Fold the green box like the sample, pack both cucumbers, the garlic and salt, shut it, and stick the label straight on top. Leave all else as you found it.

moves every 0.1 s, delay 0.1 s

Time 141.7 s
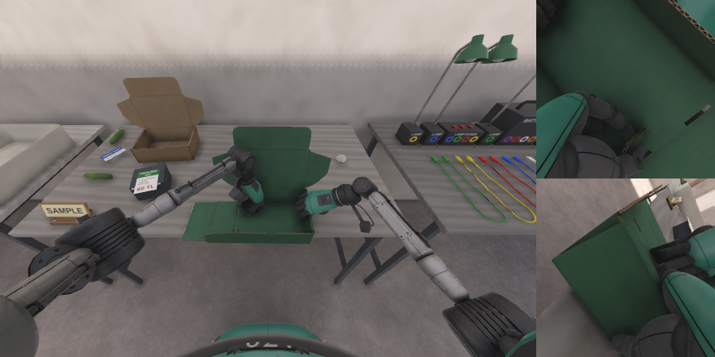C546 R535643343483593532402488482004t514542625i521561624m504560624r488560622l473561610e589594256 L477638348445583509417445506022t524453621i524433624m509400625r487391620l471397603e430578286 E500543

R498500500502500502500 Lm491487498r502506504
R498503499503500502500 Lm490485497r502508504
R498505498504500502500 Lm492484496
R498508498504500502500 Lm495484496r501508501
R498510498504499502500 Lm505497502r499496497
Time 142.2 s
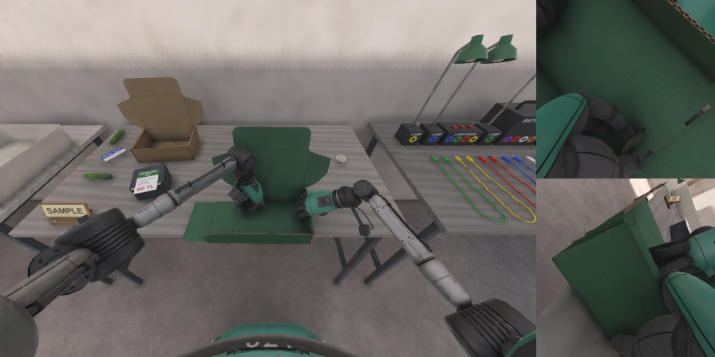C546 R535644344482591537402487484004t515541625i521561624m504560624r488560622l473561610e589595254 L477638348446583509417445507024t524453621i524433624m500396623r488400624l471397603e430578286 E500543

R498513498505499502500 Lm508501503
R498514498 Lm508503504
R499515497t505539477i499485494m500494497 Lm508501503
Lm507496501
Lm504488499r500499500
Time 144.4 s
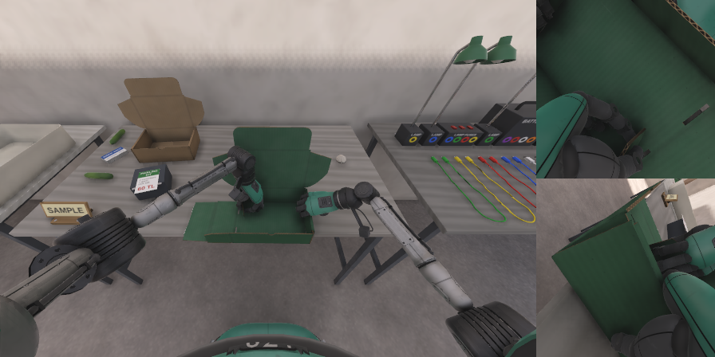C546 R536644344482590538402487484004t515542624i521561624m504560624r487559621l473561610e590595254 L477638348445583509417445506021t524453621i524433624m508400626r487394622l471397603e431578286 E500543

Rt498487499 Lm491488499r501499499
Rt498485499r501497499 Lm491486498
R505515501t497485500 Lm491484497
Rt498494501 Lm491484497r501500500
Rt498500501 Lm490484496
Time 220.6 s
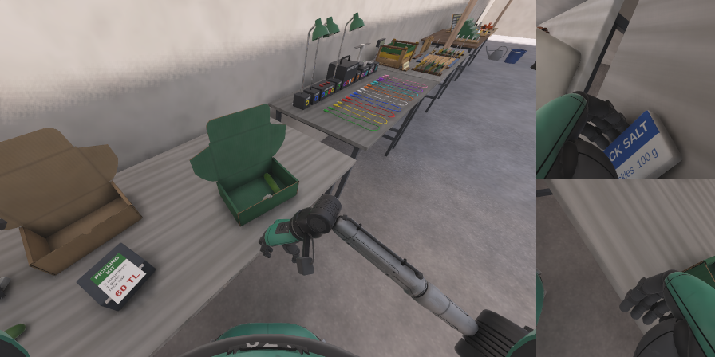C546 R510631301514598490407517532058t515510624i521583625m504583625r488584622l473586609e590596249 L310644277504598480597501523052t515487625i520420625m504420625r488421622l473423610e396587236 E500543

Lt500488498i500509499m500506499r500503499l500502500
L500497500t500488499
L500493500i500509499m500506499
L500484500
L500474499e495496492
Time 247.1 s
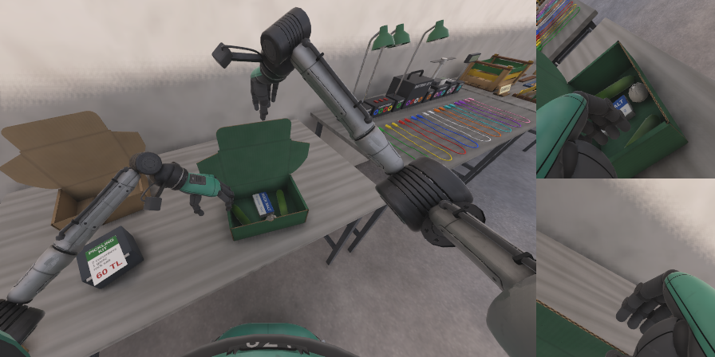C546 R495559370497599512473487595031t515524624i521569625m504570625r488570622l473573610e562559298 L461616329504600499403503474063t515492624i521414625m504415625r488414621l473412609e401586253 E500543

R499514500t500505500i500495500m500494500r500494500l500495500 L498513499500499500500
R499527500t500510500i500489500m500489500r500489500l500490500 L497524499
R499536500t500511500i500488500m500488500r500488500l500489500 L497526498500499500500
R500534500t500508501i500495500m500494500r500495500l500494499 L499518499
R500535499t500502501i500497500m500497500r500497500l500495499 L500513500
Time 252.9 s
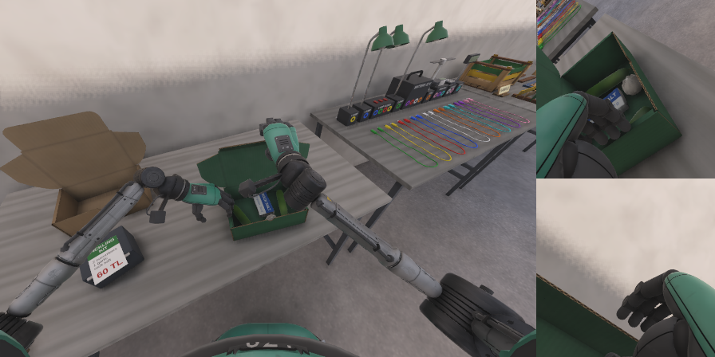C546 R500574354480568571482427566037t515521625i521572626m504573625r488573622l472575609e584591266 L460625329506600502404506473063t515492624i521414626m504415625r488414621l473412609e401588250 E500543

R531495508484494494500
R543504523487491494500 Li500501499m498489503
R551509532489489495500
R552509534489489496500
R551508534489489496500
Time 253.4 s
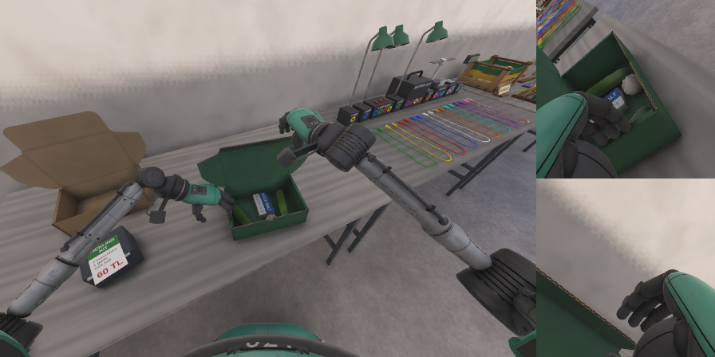C546 R519574360481585550465447577037t515521625i521572626m504573625r488573622l472575609e601577269 L460625329506600502404506473062t515492624i521415625m504415625r488414621l473412609e401588250 E500543

R550509533490489496500
R548514533491489498500 Li500500501
R545521532492488500500
R537533529496488505500
R527543526500488510500 Lm499488503
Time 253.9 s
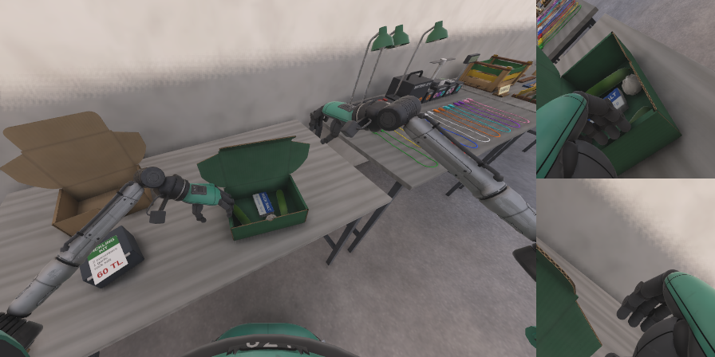C546 R544582377474591531447459574037t515521625i521572626m504573625r488573622l472575609e608567271 L460625329506600502404506473063t515492624i521415626m504415625r488414621l473412609e401588250 E500543

R516553520504489514500
R508555517506489515500
R505557515507490516500
R503552514506491515500
R501536509504495510500
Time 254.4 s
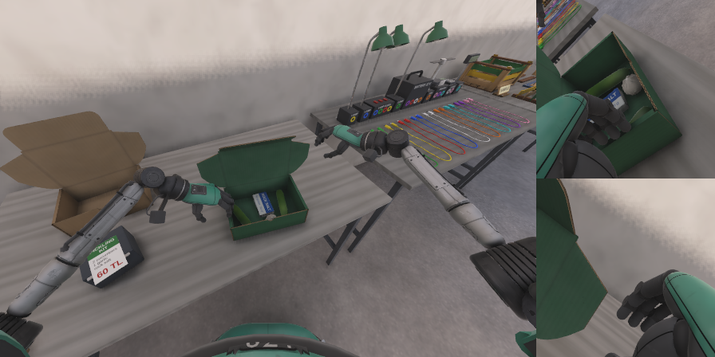C546 R548606384448580531447441561037t515521625i521572626m504573625r488573622l472575609e592580275 L460625329506600502404506473063t515492624i521415626m504415625r488414621l473412609e401588250 E500543

R500515504502498504500 Lm498487503
hold
R501501501
hold
R493502499
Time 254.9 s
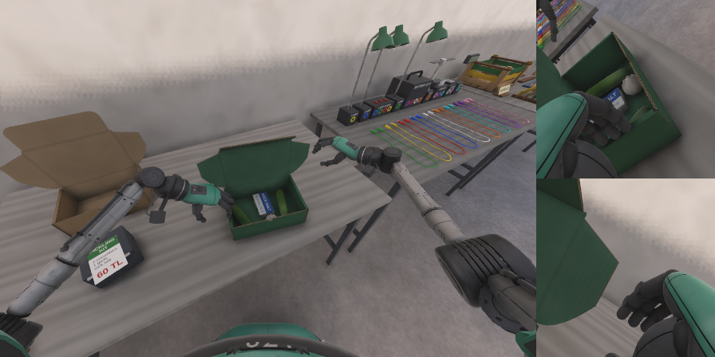C546 R548612385442575531449436558037t515521625i521572626m504573625r488573622l472575609e589581276 L460625329506600502404506473063t515492624i521415626m504414625r488414621l473412609e401588250 E500543

R480502493
R476503485
R485502477 Lm498487502
R495503472500504498500
R495503469500509495500e531504460
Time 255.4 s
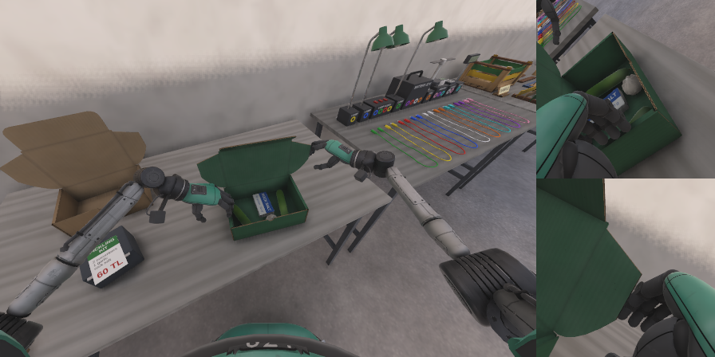C546 R541612378443576532449437558036t515521625i521572626m504573625r488573622l472575609e594586266 L460625329506600502404507473063t515492624i521415626m504415625r488414621l473412609e401588250 E500543

R489503470500512493500
R485504474500512493500
R483506479500511494500
R482506483500510495500e510497488 Lm498486502
R481505487500508496500e490517485
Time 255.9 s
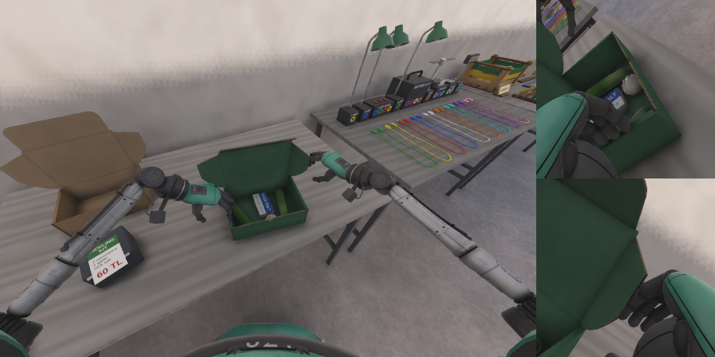C546 R537614365459581542456442568037t515521625i521573626m504573625r488573622l472575609e606582254 L460625329506600502404506473063t515492624i521414626m504414625r488414621l473412609e401588250 E500543

R482506491500508496500 Li500500499
R485507494498510495500
R487508497494511493500 Lm499487503
R490508500489511492500
R494508503485511491500i500500499
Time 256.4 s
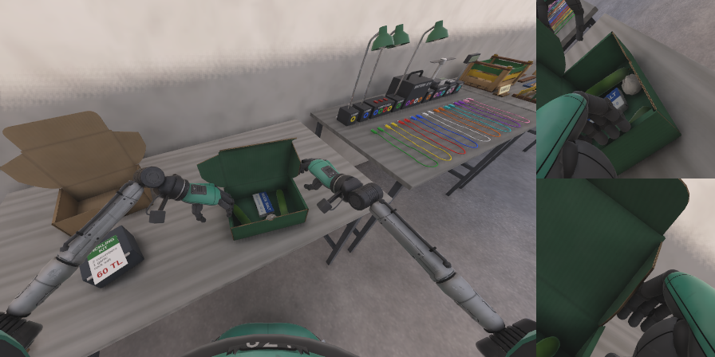C546 R529616360474587542463451579037t515521625i521573626m504573625r488573622l472575609e591597247 L460625329506600502404506473063t515492624i521414625m504414625r488414621l473412609e401588250 E500543

R496508505483511492500 Li500500501
R497507505483510492500
R497507505483509492500i501501500
R497508505482509492500
R497510505483509492500
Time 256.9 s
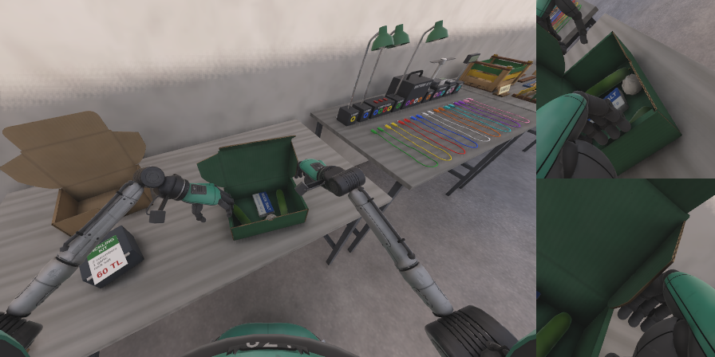C546 R528619360490597521472477593037t515521625i521573625m504573625r488573622l472575609e579598256 L460625329506600502404506473063t515492624i521414626m504414625r488414621l473412609e401588250 E500543

R497513505485507493500i500500501
R498516504488505495500
R499519504491502497500
R500517503495501498500
R500514502497500498500
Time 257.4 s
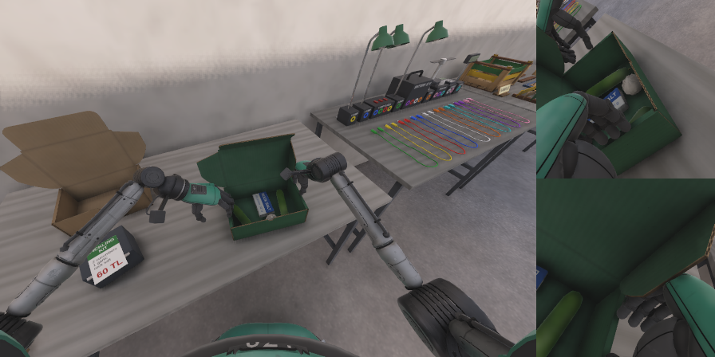C546 R527625361499600502480498598038t515520625i521573626m504573625r488573622l472575609e573597264 L460625329506600502404506473063t515492624i521414626m504414625r488414621l473412609e401588250 E500543

hold
Rt500501500
hold
R501513501t501500500i500502500m500502500r500502500l500502500 L501511501t500502500i500498500m499486502r500498500l500498500
L495498499500496499500t500507500i500493499m499479500r500492500l500494498
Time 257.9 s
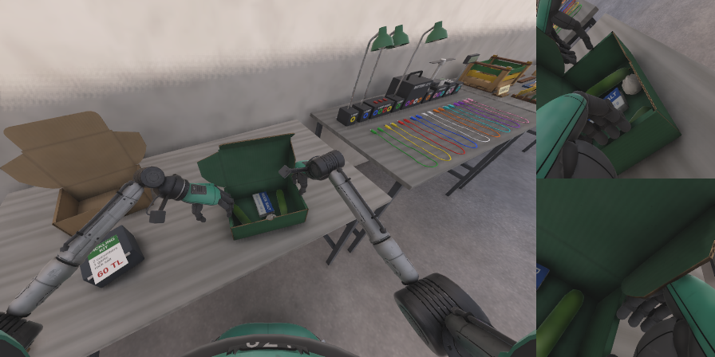C546 R527625361499600500480499598038t515520624i521573625m504573625r488574622l472575609e573596265 L460625330506600502404506473064t515492624i521414626m504414626r488414621l473411609e401588250 E500543

Ri499503500 L487482498503492494500t500508500i500492500m499477500r500492500l500494498
L479467502506489491500m500493499r500494500
Ri499504500 L474462507508488489500i500498500m501509499
Ri500504500 L473464510509488488500m501512499
Ri500504500 L473466512509488488500m501508499
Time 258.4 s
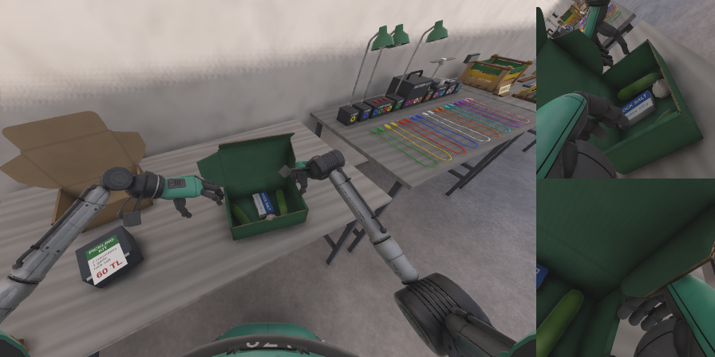C546 R527625360499600500480500598041t515519624i520574625m504575625r488575622l473577609e573596265 L451611330520597515413525458081t515500624i521406625m504402625r487406622l473405607e395585238 E500543

L476470514508487488500m500504500e502504482
L479474516508487487500
Rt501501501 L485478519509488487500
Rt501500501i500503501 L488481522509488488500
Rt501505500i500498500m500499500 L491486524509487488500
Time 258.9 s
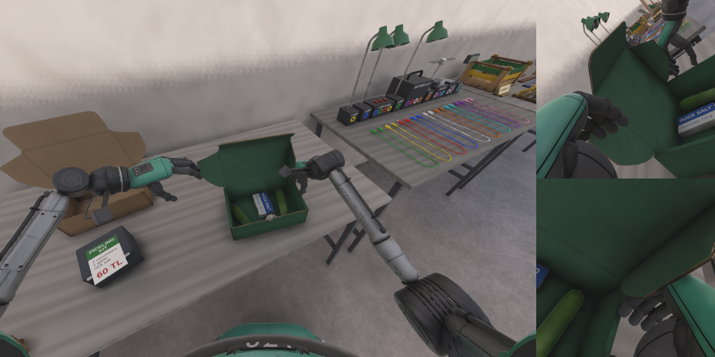C546 R527625360500600500480500598042t515519624i521577625m504575625r488575622l473577609e573596265 L442597339535586536431550447079t515501624i521406625m504406625r487406622l473405607e398589232 E500543

Rt501510499i500495500m500497500 L494489526509487488500
Rt501513498i500493499m500497499 L498492527509487488500
Rt501512498 L500493529509488488500
Rt501509499i500496500m500500499 L501495530510488488500
Rt501505499i501500500m500501500 L502495531510488488500
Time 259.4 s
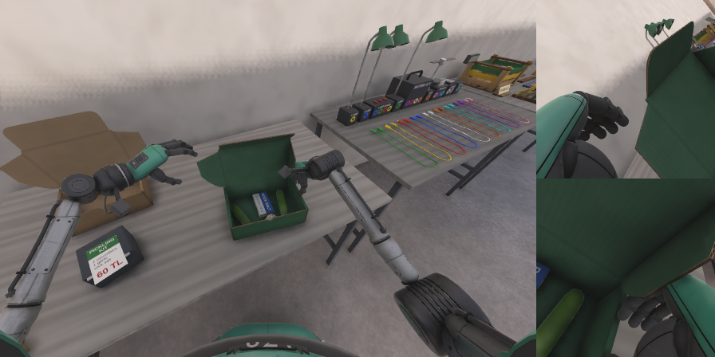C546 R527625360500600500480500598036t515520624i521571625m504571624r488575622l473577609e573596265 L440591353542570557456571445079t515501624i521406625m504406625r487406622l473405607e408597234 E500543

Rt501504500i500501501m500502501 L502497531509487487500
Rt500503500i500502500 L503496531509487488500
Rt500502500i500503500 L512497527507490491500
Rm500501500 L523498522505494494500
Ri500503501 L525500508502498497500
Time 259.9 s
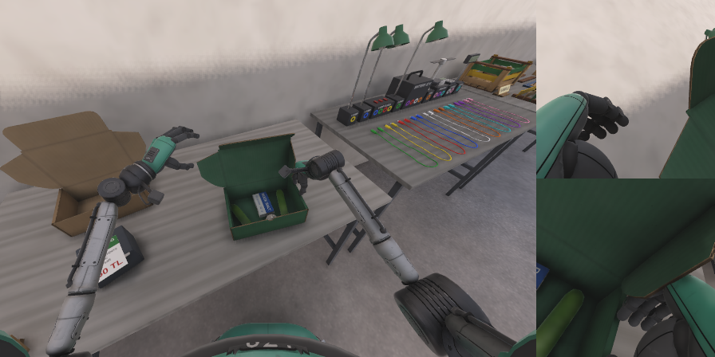C546 R527625360500600500480500598038t515519624i521571624m504573625r488575622l473577609e573596264 L445589366541554573480584449079t515501624i521406625m504406625r487406622l473405607e423602240 E500543

L519500492501501499500
Rt501505500i500501501 L515500481500504500500
Rt501506500m500499500 L517500479500505500500
Rt501505500 L520500482500505500500t504498501
Rt501504500i500502500 L523501484499505499500
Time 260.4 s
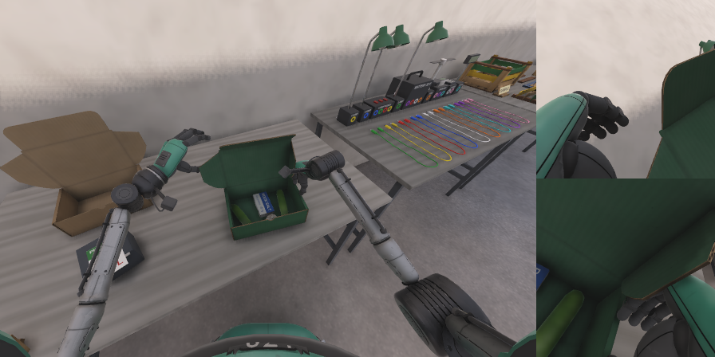C546 R527625360500600500480500598038t515519624i521571625m504573625r488575622l473577609e573596264 L453588359545553572478585452080t512502624i521406625m504406625r487406622l473405607e425604234 E500543

Rt501503500m500501500 L524501489499506499500t505497501
L524501495500506500500t506497501
Rt500502500 L522501501500506500500
Rt501503501 L521501504500505500500t505496501
R501507500502498501500t501505500i500501500m500499500 L517501505499504499500t504496501
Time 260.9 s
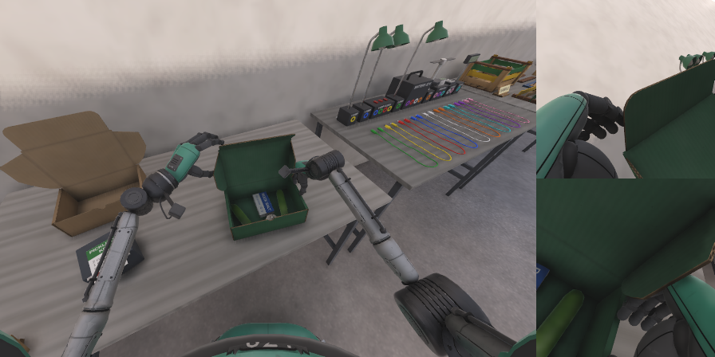C546 R527625360500600500480500598039t515519624i521571625m504574625r488575622l473577609e573596264 L464588355551553567474585454081t516502624i521406625m504406625r487406622l473405607e426604234 E500543

R500501500505495503500t501506500 L513501505499503499500t503495501
R500495499507493504500t500500501i500502500m500501500 L509501505500502500500
R499488499508493505500m500501500 L507501504t501496500
R499483499508493505500t500497500i500502501 L506504500501501500500
R498482499508493505500 L505508496t500498500
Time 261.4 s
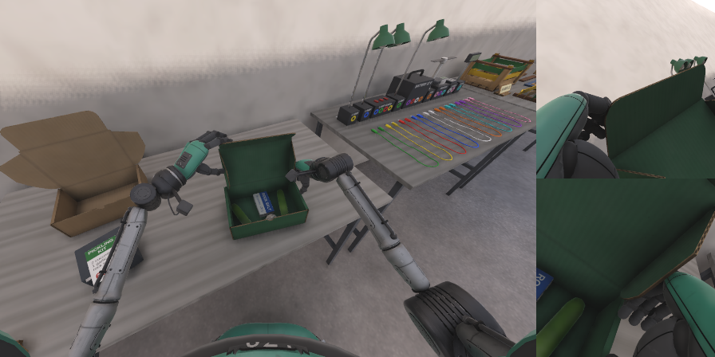C546 R527621359492599509471489595040t515520625i520574625m504574625r488575622l473577609e577597260 L468588356554553566472585454078t517499625i521406625m504406625r487406622l473405607e426604235 E500543

R498483499508493505500i501501501 L505511494502501500500
R498484499508492505500 L504513493502500501500
R500489497507490507500 L505513489504500501500t501501500
R502496494506488509500 L506512484506500502500t500501500e509503480
R505501491506487511500 L507511480508500502500t500502500i500504501e506501478
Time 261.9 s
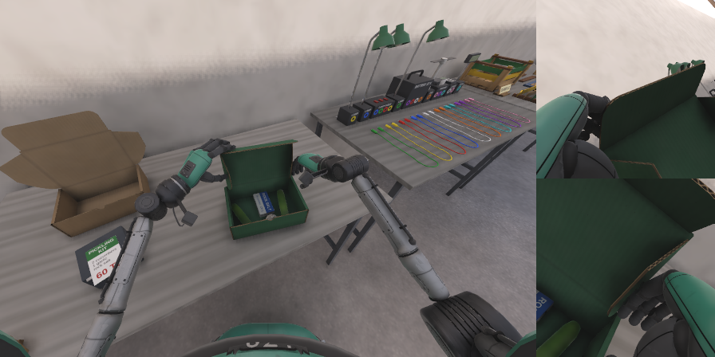C546 R526615359479596519459473587040t515519624i521574626m504574625r488575622l473577609e584597255 L470593352553549569471587460078t515498625i521402625m504406625r487406622l473405607e430605229 E500543

R506502491506487512500i501502499 L507511479508500502500e504500478
R507503491505487512500 L507513480508500502500t502502500i501506501e505499479
R506505491504487513500 L506515481508500503500i501507501e505499480
R506508492504488513500 L504515480505500504500m501500500e499497479
R506512494503489513500 L501515478502500506500i500507501e495496478
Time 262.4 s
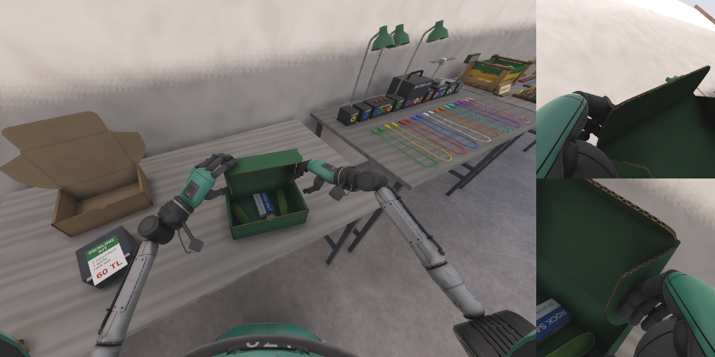C546 R528617354455587520449456574041t515519624i521575625m504574625r488575622l473577609e592595249 L473598342551542575468590472081t514501624i521403625m504405625r487406622l473405607e432605219 E500543

R513503496502492508500 L497516476501500507500i500508501e495495475
R522491497501497502500 L494518474500499508500t501497500i500506501r500503500l500502501
R524479498500501493500i500502501 L493519474500499508500t501492501i499507501m500503500r500505500l500504502e495492473
R519474497499504487500i500501501 L495521476500499508500r500501500e492490476
R514470497499505484500i500499500 L498523479498499505500t500502500i499502500m499503500r500499500l500498499e494491479
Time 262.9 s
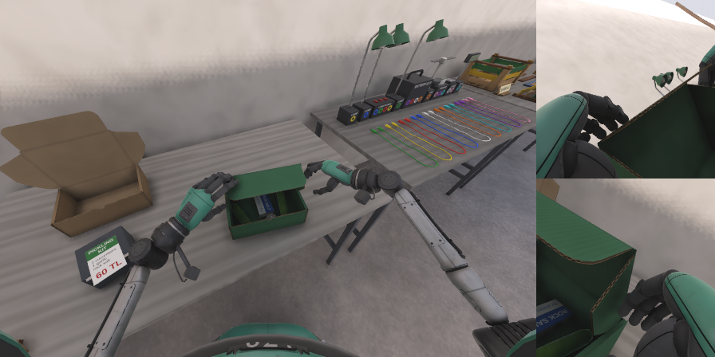C546 R538611353455587520445456571042t515519624i521576626m504574625r488575622l473577609e598591248 L471605330545546577457586473075t516495625i521406625m504405625r487407621l473409608e430602206 E500543

R512471497499505483500 L501524481496500502500e500493481
R512472497500505483500 L501518486496500500500i499501500e502496487
R512472498500505483500 Lm500504500
R509480499500504488500 Li499503501
R504491500 Lm500505501
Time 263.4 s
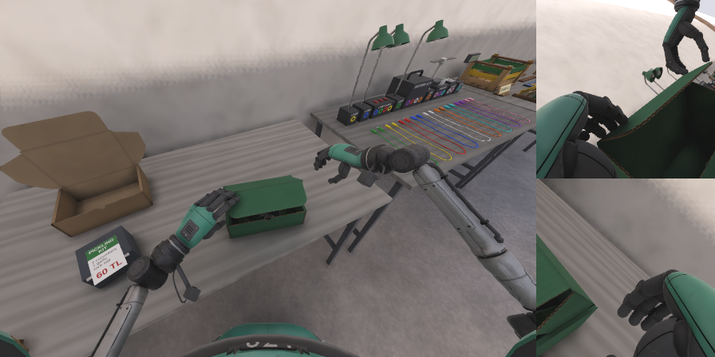C546 R545598351482596522441472576041t515519624i522575625m504574625r488575622l473577609e605584252 L472612324544549575456585470081t515500625i521405625m504403625r487405621l472405607e430600201 E500543

Lm499506501r500501501
Li500503500
Li500503500m499506500
Li500503500m500506500r500501500
Lm500506500
R498500499 Lr500501500
Lm499506500
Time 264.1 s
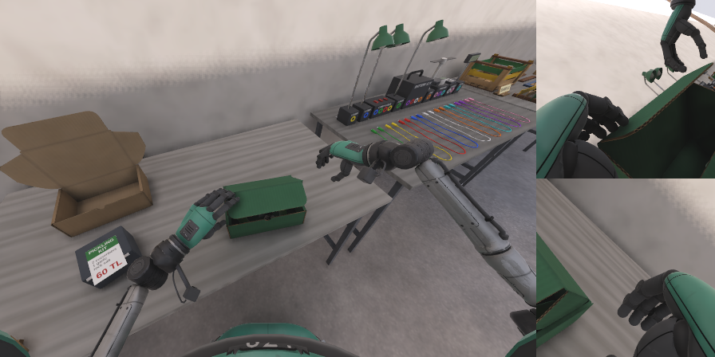C546 R545598351483596522441472576041t515519624i522575625m504574625r488575622l473577609e606583252 L472612324544549575456585470079t515500625i521407625m504405625r488405622l472405607e430600201 E500543

hold
Lm499506500
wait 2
R479501491497506499500t500496500i499504500m500505500r500504500l500505500 Lm499507500
R459502481495513498500t500490500i499510500m500510500r500510500l500510500
R447502475495517498500t500485500i500515500m500515500r500515500l500514499 L498503501
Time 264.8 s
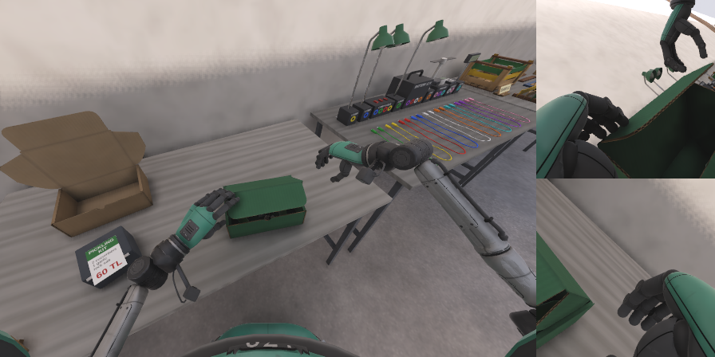C546 R540598348485597520445475580045t515517624i521577625m504577625r488577622l472580609e602586253 L472612324544549575455585470078t515500625i521407625m504406625r488406622l472405607e430600201 E500543

R448501475496518498500t500483500i500517500m500517500r500517500l500514497 Li500501500
R448501475495518498500t500482500i500517500m500517500r500517500l500513495
R450502476495517498500t500483499i500513500m500516500r500516500l500512494 Li500499500
R453507479496515498500l500508496 Lm500504500
R457514483497512498500i500504499l500505498 L497500501
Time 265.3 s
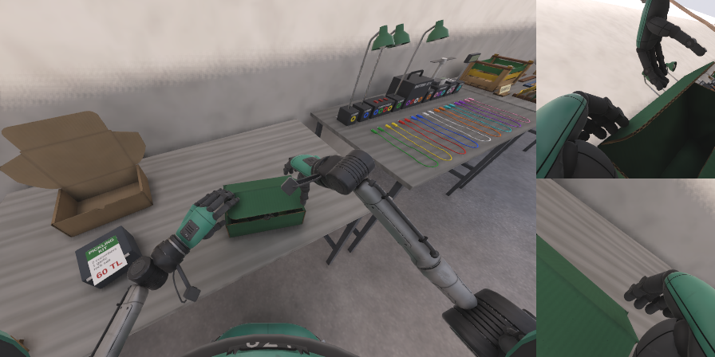C546 R515599335494599515471484594096t515490624i521603625m504603626r488604622l472602603e582596258 L472612324544550575456584470077t515500625i521407625m503408625r488406622l472405607e430600201 E500543

R468521489l500501500 L486495502i500499500
R480524494499502499500l499500500 L473490502499500501500
R491518497 L464494499497503502500m500502500
Rl500501500 L463502497495507503500m500499500
L471508499493511504500m500496500
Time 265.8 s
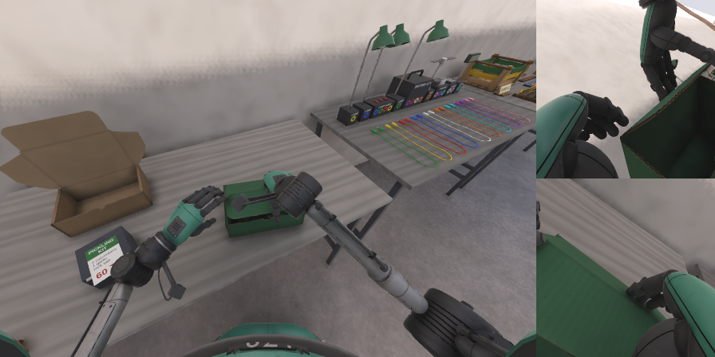C546 R503608331497599514479486597096t515488623i521606624m503607625r488606622l472604602e575599257 L461610324545552572453583469077t515500625i521406625m504411625r488406622l472405607e421597202 E500543

Rm501499500 L483510504491513505500e459489523
L492510508490514507500
L495510508490515507500
L496510508490515507500
Ri501499500 L496510508490515506500
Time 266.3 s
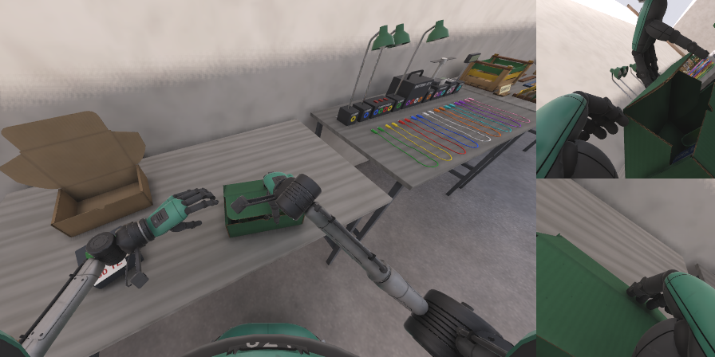C546 R503608331497599514479486597096t515488623i521606624m504607625r488606622l473603603e575599257 L455615325554567551438573470078t515500625i521406625m503407625r488406622l472405607e403592216 E500543

Rm501498501 L496510508490515506500
L497510508490515506500
R500501500i501498501 L497511508490515507500
L498511508490515508500
L503515508491513509500
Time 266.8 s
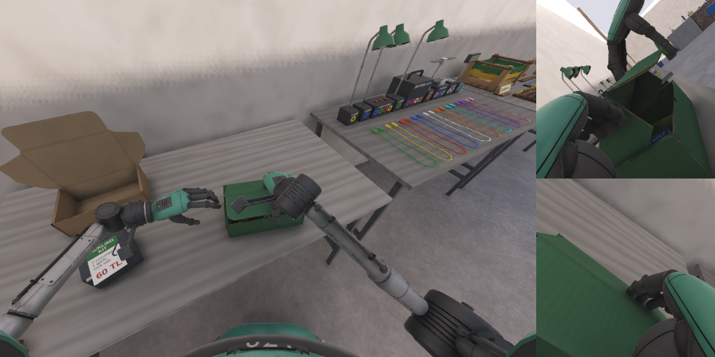C546 R503608331497599514479486597096t515488623i522606624m504607625r488606622l472603603e575599257 L453622329555581520422559478078t515500625i521406625m503407625r488406622l472405607e397588235 E500543

L508518508492510509500
L508514505495505506500
Rm500498500 L503505502498502503500
Ri500498500
Lm501499500
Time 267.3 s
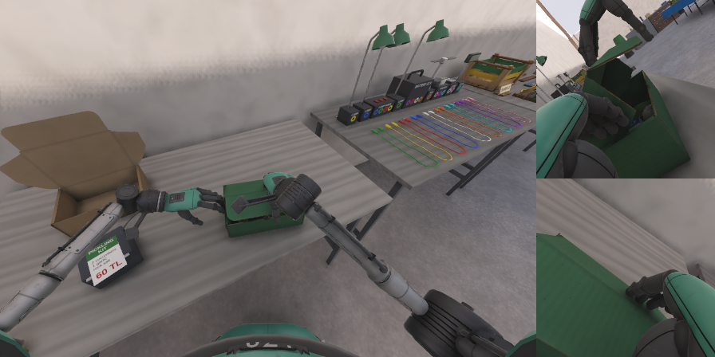C546 R503608331497599514479486597096t515488623i522606624m504606625r488606622l472603603e575599257 L455627330549587509415550481078t515500625i521406625m503407625r488406622l472405607e398587244 E500543

Ri500497500 L500500500
Ri499496501
Ri499493503
Ri499491503
hold
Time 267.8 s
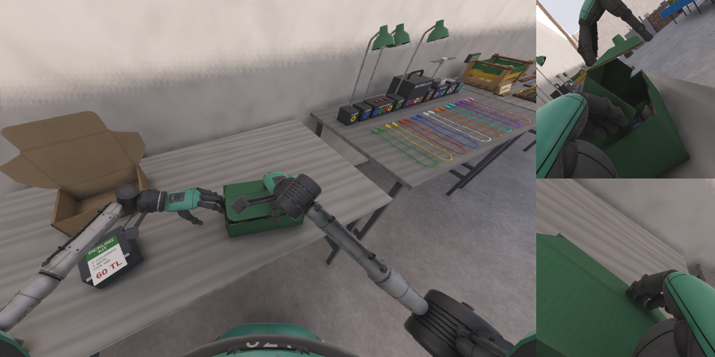C546 R503608331497599514478486597096t515488623i521604625m504606625r488606622l472603603e575599257 L455627330549587509415550481079t515500625i521406625m504406625r488406622l472405607e398587244 E500543

Rm500501500
R498499501498500500500t500509502i500499501m500495500r500496500l500496502 L500502501
R493498504494501499500t500510502i500502500m500490500r500490499 L499508503500501500500
R490497506493502499500t500505501m500495500r500490499l500495502 L499513505
R492500505500502500500t501506501i501498500m500499500r500496500 L499513504500501500500
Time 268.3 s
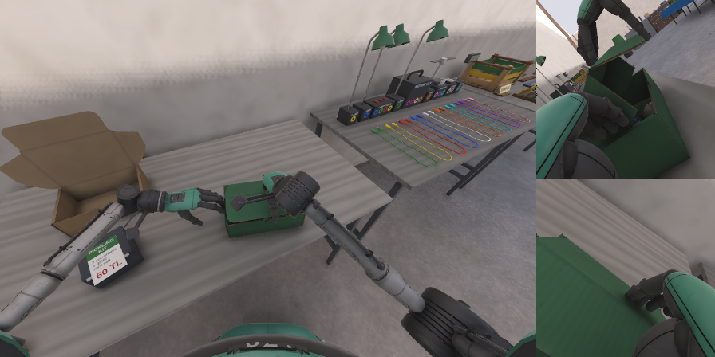C546 R501608332498600509479491597095t514491624i520602625m504600625r488599622l473597606e571598261 L455629331549587509415550482079t515500625i521406625m504406625r488406622l472405607e400588246 E500543

R496504501508500501500t502511502i501495501r500499500 L500511501
R499506499512500502500t503512503 L500510499m499501500
R499506499512500503500i501498501 L501510499
R498506500512500503500t503509502m500498500 Li500504501
R498506501513499503500 L501509500i500505501m499505501
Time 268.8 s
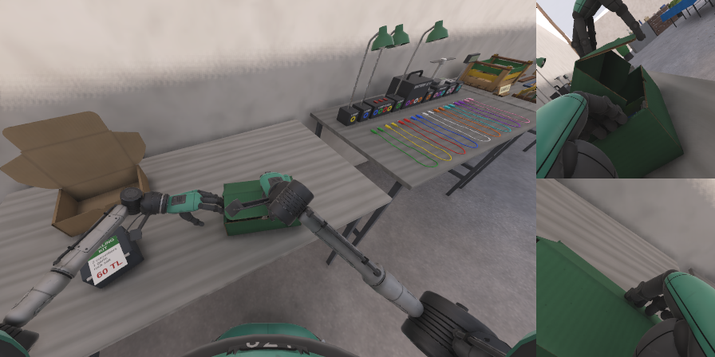C546 R500609333495597524481476595091t514494624i520600626m504601625r488597621l474594607e575600255 L454632332551585510416552483082t515500625i521403625m504403624r487405622l472405607e401589247 E500543

R498506501513499503500t503508502i500496501 Li500506501
R498506501513500503500t503508502i500495501m500498501r500499500 Li500507501m499506502r500500499
R498505501513500503500t503509501i500494501m500497500l499503499 Li500508501m500507502
R498505502514500503500t503509501m500498500 Lm500507502
R498505502514499503500t503510501 Li500508501m500508501
